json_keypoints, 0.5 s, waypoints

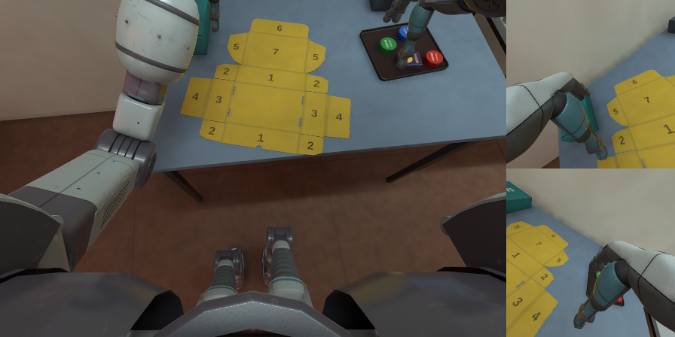R 594 -355 255, 0 0 -100, 100 0 0, 119, tips 21 -14 152, 30 130 154, 6 130 155. L 737 98 232, 0 0 -100, -100 0 0, 119, tips 21 14 152, 30 -130 154, 6 -130 154. Base. Head 0 72. Camera 103 -1 720, 32 0 -95, 0 -100 0
{"right": {"points": [594.0, -355.3, 375.2, 524.8, -355.0, 255.1, 663.8, -355.0, 255.4], "thumb": [21.3, -13.6, 151.9], "index": [30.0, 129.6, 153.6], "middle": [5.7, 130.3, 154.5]}, "left": {"points": [736.8, 98.1, 351.5, 667.3, 98.2, 231.5, 806.3, 98.2, 231.5], "thumb": [21.3, 13.5, 151.9], "index": [30.0, -129.6, 153.6], "middle": [5.8, -130.1, 154.5]}, "base": [0.0, 0.0, 0.000], "head": [-0.003, 1.252]}

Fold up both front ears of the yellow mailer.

{"right": {"points": [596.2, -354.3, 374.8, 526.7, -354.3, 254.8, 665.7, -354.4, 254.8], "index": [30.0, 129.5, 153.6], "middle": [5.7, 130.2, 154.5]}, "left": {"points": [738.7, 99.0, 350.7, 669.2, 98.8, 230.7, 808.2, 98.8, 230.7]}, "base": [-77.3, 57.6, -0.139], "head": [-0.003, 1.297]}
